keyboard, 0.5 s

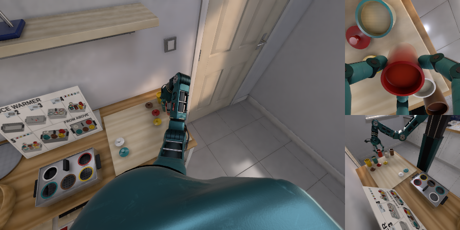R -16 614 498, 0 100 0, 81 0 -58, 49, tips 0 -33 152, 29 17 152, -28 16 152. Base. Camera 1606, 0 82 58, 100 0 0

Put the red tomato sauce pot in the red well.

> a66 r11 s44 q5 x15
